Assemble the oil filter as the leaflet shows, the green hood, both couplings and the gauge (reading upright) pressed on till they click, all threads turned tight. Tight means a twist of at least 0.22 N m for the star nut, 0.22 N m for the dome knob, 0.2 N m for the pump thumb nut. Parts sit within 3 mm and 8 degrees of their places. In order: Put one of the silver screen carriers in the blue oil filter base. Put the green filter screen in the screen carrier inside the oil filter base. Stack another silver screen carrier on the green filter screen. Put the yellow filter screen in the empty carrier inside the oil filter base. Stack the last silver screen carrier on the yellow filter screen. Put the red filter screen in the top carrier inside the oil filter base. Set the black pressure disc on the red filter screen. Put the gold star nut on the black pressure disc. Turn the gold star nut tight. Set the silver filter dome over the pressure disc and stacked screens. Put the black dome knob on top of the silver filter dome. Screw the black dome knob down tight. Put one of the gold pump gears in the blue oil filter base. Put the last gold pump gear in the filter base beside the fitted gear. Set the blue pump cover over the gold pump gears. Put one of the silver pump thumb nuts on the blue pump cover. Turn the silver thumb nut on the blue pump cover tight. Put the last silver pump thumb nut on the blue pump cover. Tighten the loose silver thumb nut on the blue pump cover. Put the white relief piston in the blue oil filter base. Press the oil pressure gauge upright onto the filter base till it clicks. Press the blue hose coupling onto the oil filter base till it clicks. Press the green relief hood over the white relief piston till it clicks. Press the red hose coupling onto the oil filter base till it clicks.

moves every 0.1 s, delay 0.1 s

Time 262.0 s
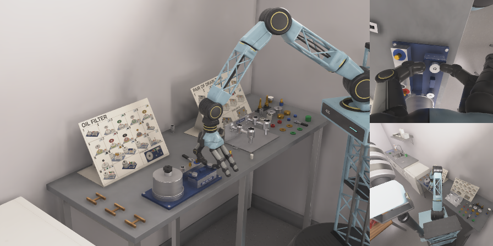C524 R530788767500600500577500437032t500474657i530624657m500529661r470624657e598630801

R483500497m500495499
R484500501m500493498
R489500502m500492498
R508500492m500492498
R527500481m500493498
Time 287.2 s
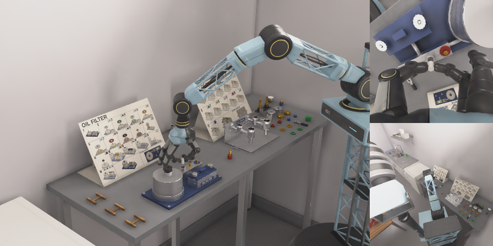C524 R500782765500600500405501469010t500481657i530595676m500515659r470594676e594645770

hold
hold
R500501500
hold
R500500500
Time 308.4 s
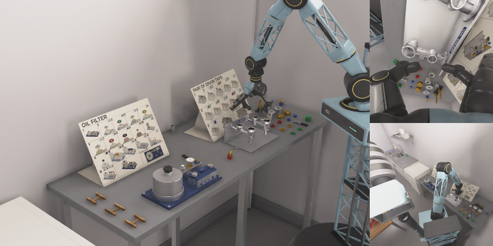C524 R599768886508599510410502544048t500463658i530622660m500535660r470625657e625603820

R536503559502504500500
R535503559502504500500
R534504560501504500500
R534505561501504499500
R532505561502504500500
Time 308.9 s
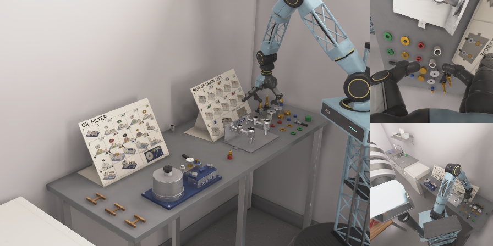C524 R617770917508599511414501550048t500463658i530622660m500535660r470625657e629606842

R531506561502504500500
R531506561502503500500
R531507562501503500500e508520541
R529507562501503500500
R529508562502503500500
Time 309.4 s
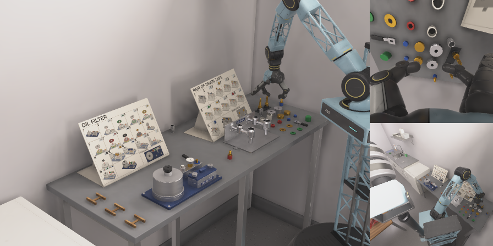C524 R633773949510599512417501556048t500463658i530622660m500535660r470625657e633615864

R528509562502503500500
R528510561501503500500
R525510557501503500500
R522510549
R516508537502501501500
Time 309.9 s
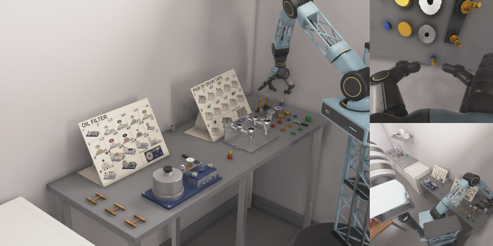C524 R647778979511599512420502560048t500463658i530622660m500535660r470625657e639629885

R510508526
R504510513
R501513504
R500508500
hold
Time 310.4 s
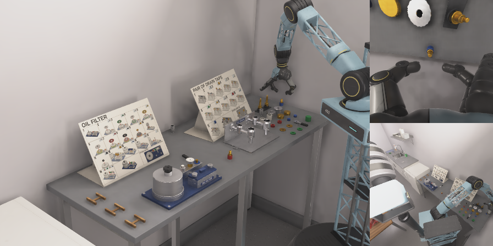C524 R651784989511599513420500561048t500463658i530622660m500535660r470625657e643637894

hold
R500500499
hold
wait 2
R501510499t500503500i500503497m500497500
R501520498t500506500m500493500
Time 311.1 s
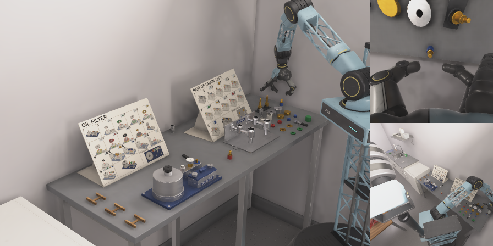C524 R651784988510599514420500561048t500463658i530622660m500535660r470625657e643637894

R501525498t500510500m500490500
R500523499t500507500m500493500
R501518499t500505500m500495500
R501513500t500503500m500496500
R500505501
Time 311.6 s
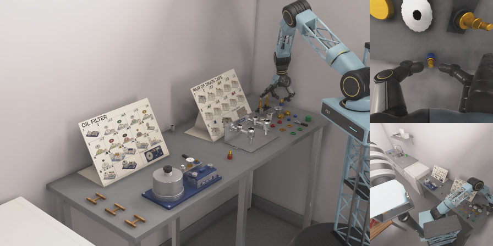C524 R651794988511599513420500561031t500472658i530621660m500525660r470625657e642643898

R500502500t500503500
Rt500499499m500499499
Rt500503498i500502498m500493497r500497503
Rt500501500i500504496m500499500r500499500
Rt500501500i500504496m500498500
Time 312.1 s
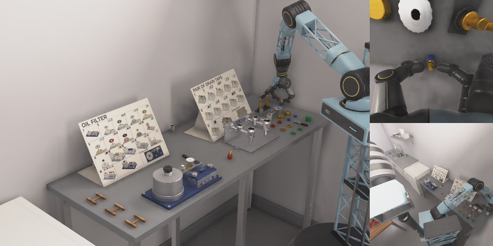C524 R651796988510599514420500560025t500473658i530621661m500522659r470625657e642644898

Rt500501501r500501499
Rt500504500m500496500r500503497
Rt500505500
Rt500505500m500496501
Rt500505500m500496501
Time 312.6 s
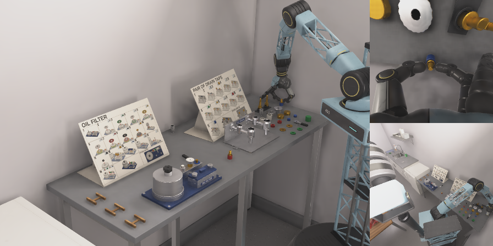C524 R651796988510599514420500560017t500477658i530620661m500517659r470621660e642644898

Rt500504500m500496500
Rt500504500m500495500
Rt500504500m500495500
Rt500501499m500498499
Rt500503497i500502498m500493495r500501499
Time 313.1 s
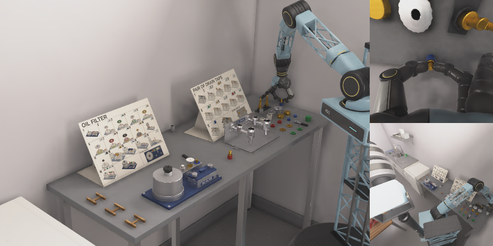C524 R651796988510599514420500560008t500482659i530620661m500513661r470620661e642644898

Rt500507495i500498502m500488492r500498502
Rt500508495i500494505m500487492r500494505
Rt500508496i500493505m500487493r500493505
Ri500493505m500487493r500492506
R500498500i500494504r500494504
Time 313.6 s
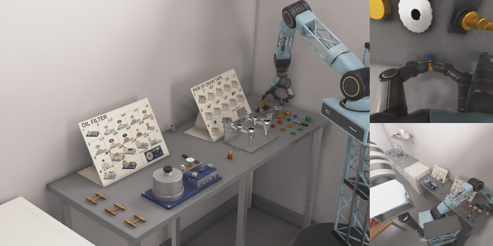C524 R651796988510599514420500560005t500483657i530613667m500511659r470613666e642644898

R500491500i500493504r500494504
R499481498
R495468492i500493504r500496503
R490458483i500493504r500496502e492469473
R480457468e486465463
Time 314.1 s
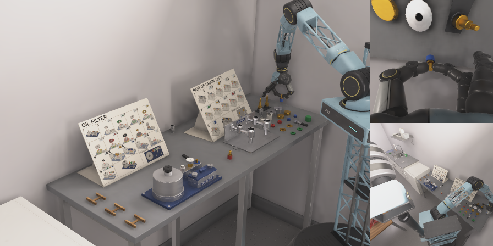C524 R650787986510598514420500560005t500483657i530604672m500511659r470607671e642639895

R471462456i500495502r500501499e483464457
R465471448i500497501r500498501
R464477445i500497501r500496502
R463484442499500499500i500496501r500496502
R463487441499499499500r500497502
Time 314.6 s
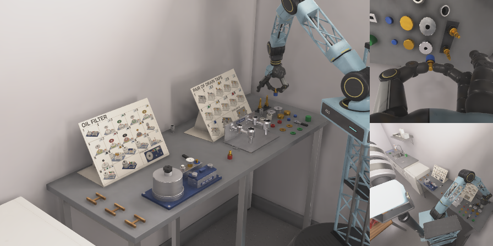C524 R635771963510598515420499560005t500483657i530597675m500511659r470602673e635621874

R463489441499498499500i500498501r500497501
R462491441499497499500
R462493441499496499500
R463494441499496500500r500497501
R464495441499495500500
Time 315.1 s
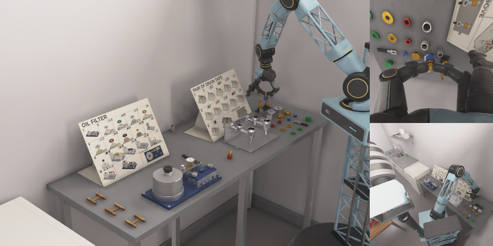C524 R616766932510598515417500556005t500483657i530595676m500511659r470598675e628611850

R464495441499495500500
R463496441499495500500
R463497441500495500500e490495455
R464499441500494499500
R463499440499494499500
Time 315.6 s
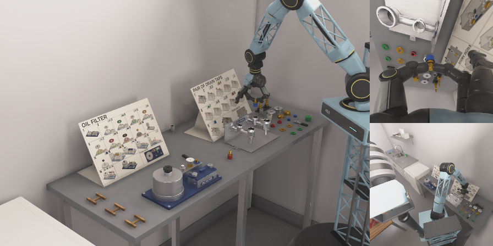C524 R597764902508598516413499549005t500483657i530595676m500511659r470596676e624606828

R463500441499494500500
R463500442499494500500
R463501441500494500500
R463501441500494500500
R463502442500493500500
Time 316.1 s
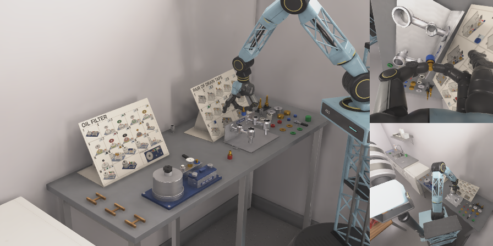C524 R578764872507598516408500539005t500483657i530595676m500511659r470596676e620606807

R463502442499493500500
R462503442499494500500
R462504442499494500500
R461505442500494501500
R461505443500494501500e493514466
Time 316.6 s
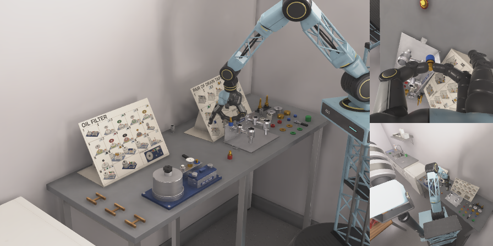C524 R558765842506598517404501529005t500483657i530595676m500511659r470596676e617609789

R462505443500494500500
R461505444499494500500
R460506444499495500500
R460507445500495501500
R460507444500495501500
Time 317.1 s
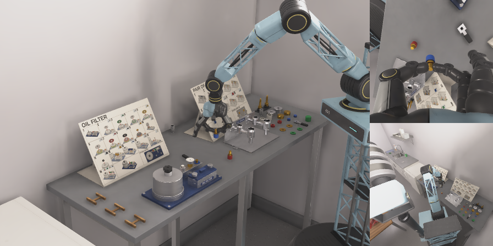C524 R538768813504598517402501519005t500483657i530595676m500511659r470596676e613618773

R461508445499496501500
R465508451499497500500
R470508459500497500500
R478508469
R485508480
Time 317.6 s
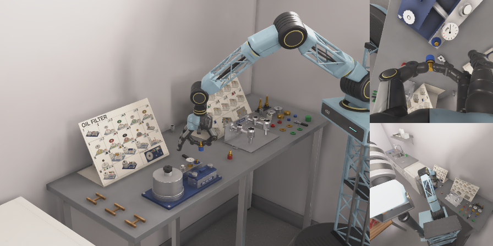C524 R520772787503598518401501513005t500483657i530595676m500511659r470596676e607630761

R492511491499500501500e495511494
R497513497
R500510500
hold
hold
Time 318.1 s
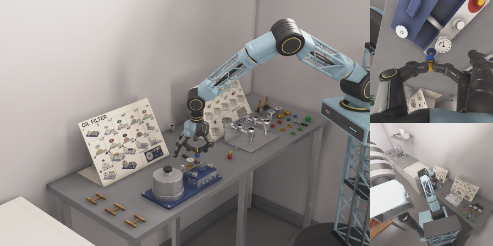C524 R517777784503598517401501512005t500483657i530595676m500511659r470596676e604636758

hold
hold
R500506501500500503500t500509496m500484491
R500511501500500506500t500512494i500501500m500479487
R500513501500500505500t500513493m500479486
R500510500t500514493i500499500m500478486
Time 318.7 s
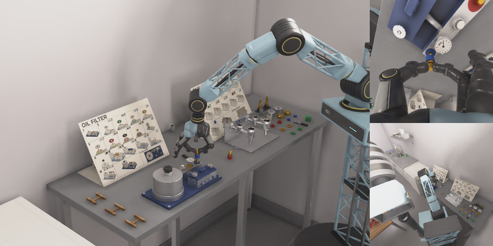C524 R517780784499599517401497512005t500483657i530595676m500511659r470596676e604636758

R500506500i500499500r500499500
hold
Rt500513493
hold
hold
R500504501
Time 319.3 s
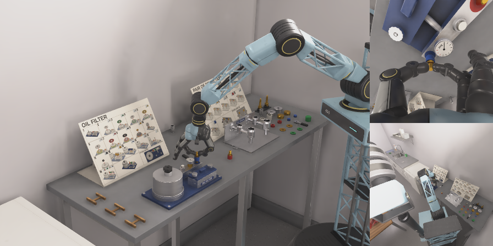C524 R517782784497598517401495512004t500484657i530595676m500511659r470594676e604637758

R500507501
R500509500
R500510500
R500509500
R500511501
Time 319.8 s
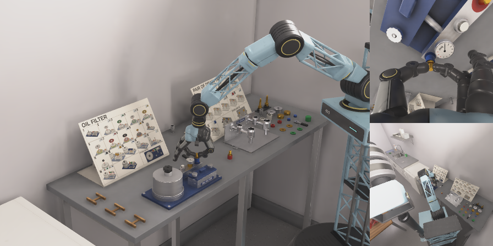C524 R517784784497598517401495512004t500484656i530595676m500511659r470594676e603638758

R500512501
R500513501
R500511501
R500509501
R500505501
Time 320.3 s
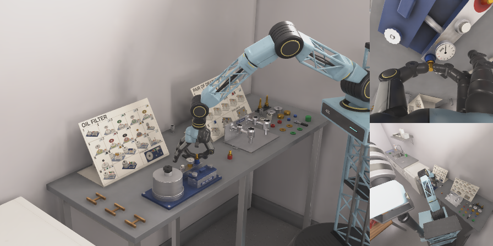C524 R517786784497598517401494512005t500483656i530595676m500511658r470594676e603639758

R500501501
R500497501
R500495501
R500495501
hold
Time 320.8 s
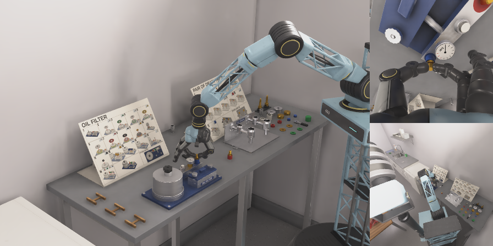C524 R517785784497598517401495512004t500483657i530595676m500511659r470594676e603639758

hold
Rt500507496m500488493
R500498500t500500499m500499500
Rt500499500m500501500
hold
Rt500500499m500500499
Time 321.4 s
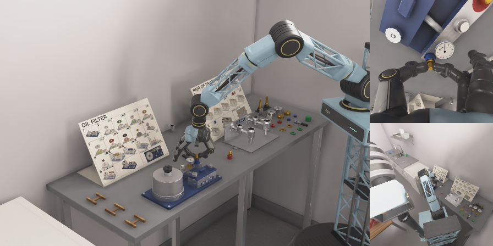C524 R517784784497598517401495512008t500481658i530595676m500513661r470594676e603638757

R501498500t500499499i500502499m500501499r500502499
R501492500t500495499i500504498m500505499r500504498
R501485501t500491500i500515492m500511499r500516491
R503483502t500489501i500520488m500514499r500520489
R506485506t500488502i500520488m500513500r500517490
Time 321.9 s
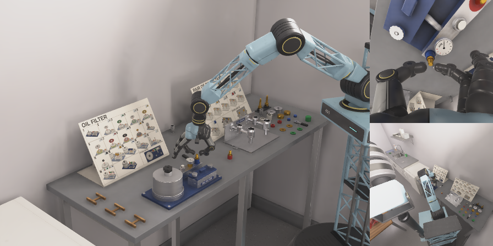C524 R517780784497598517401495512020t500476657i530603672m500519660r470603672e604636758

R517487515500501500500t500490501i500516489m500510501r500512492
R528488526500503500500t500494500i500510492r500510492
R540488536499506500500t500498499i500505495m500503500r500509493
R546488542499508499500i500503497
R549489545499509499500e517472520
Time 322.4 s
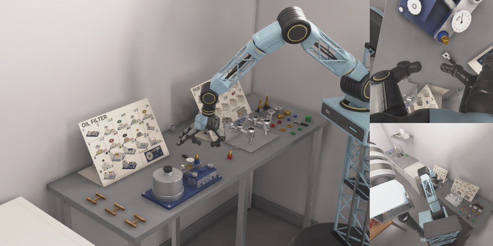C524 R530774796497599516402494518042t500466658i530622659m500531660r470623658e610625763

R550490545499510499500i500502499e516474520
R550491545498511499500e515476523
R550492546498512499500e514477525
R550494546499513499500e514480526
R550494545499513499500e513481528
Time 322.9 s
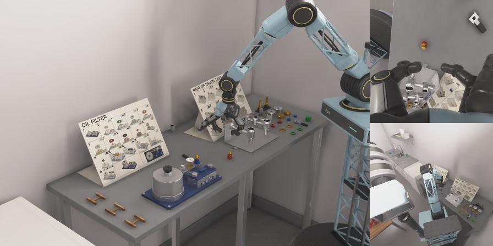C524 R556769819500599514407495536042t500466657i530625657m500532660r470625657e619611775

R550495545499513499500e512483529
R550496546498513500500e512484530
R550498546498514500500e511487531
R550498546498514500500
R550499546499514500500
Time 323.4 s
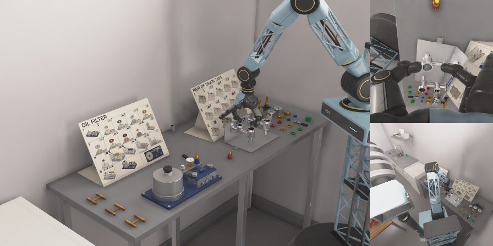C524 R582767843502599510418496558042t500466657i530625657m500532660r470624657e626602791

R550500546499514500500
R550502545498514500500
R550502545498514500500
R548503543499514500500e506498534
R545503541499513500500e505500532
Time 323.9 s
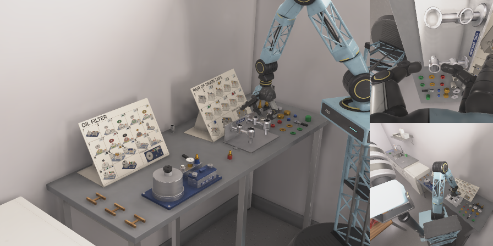C524 R607768866503600506435498576042t500466657i530625657m500532660r470624657e632597811

R543504538499512500500
R542505539499512501500
R542506538499511501500
R541506536499511500500
R540506536500510500500
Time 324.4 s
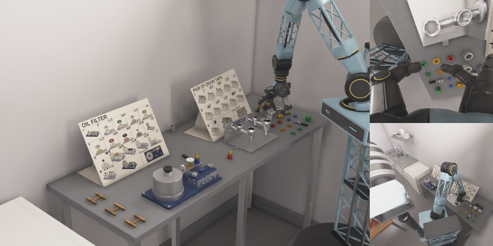C524 R629771886503600503453499588042t500466657i530625657m500532660r470624657e637598831

R540507536500510501500
R541508537500510501500
R542509538500510501500
R542510539500510501500
R544511539499509501500e516513540
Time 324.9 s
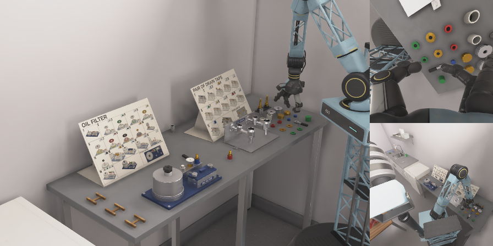C524 R650775905502600501470499595042t500466657i530625657m500532660r470624657e644601851

R546512541499509501500e517515541
R546513541500509501500e520517542
R543513539500508501500
R537512533500506501500
R527511524
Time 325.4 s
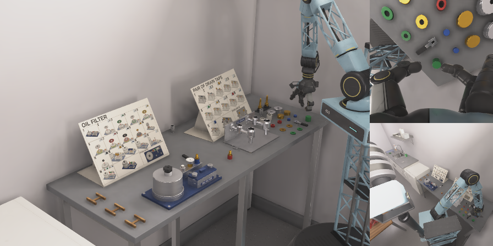C524 R673781925500600499484501599042t500466657i530625657m500532660r470624657e653609873

R518511516
R509512508
R503512503
R500508500
hold
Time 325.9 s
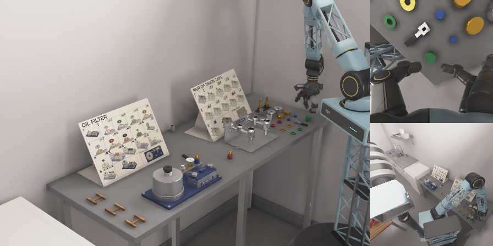C524 R680787931500600499486500599042t500466657i530625657m500532660r470624657e659615883

hold
hold
hold
R500513499
R501525499
R502528499
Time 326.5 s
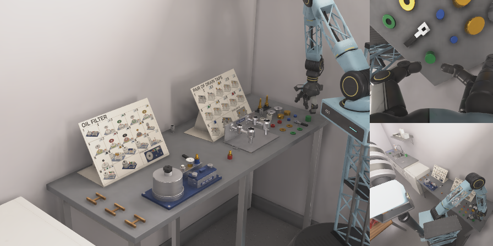C524 R680789931500600500486500599042t500466657i530625657m500532660r470624657e659616885

R501520500501501500500
R500510498
hold
hold
hold
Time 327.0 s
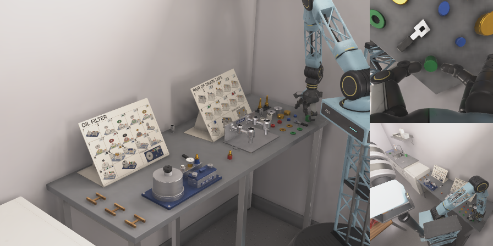C524 R680798931500600500487500599042t500466657i530625657m500532660r470624657e662621891

Rt500504500m500497500
Rt500506500m500495500
hold
Rm500495500
Rt500503500m500495500
Rm500495500
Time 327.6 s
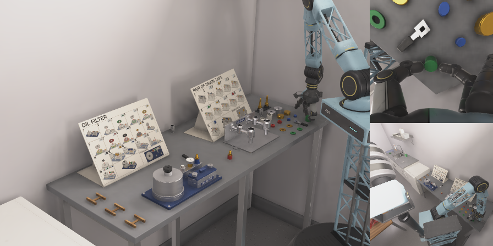C524 R680798930500600501487499599032t500471657i530625657m500527660r470624657e662621891

Rt500503500m500495500
Rt500499500m500499500
R500500500t500502499i500498502m500495498r500498502
Rt500505497i500494505m500490495r500494505
Rt500508496i500492507m500487493r500492506
Ri500492507m500489494r500492506
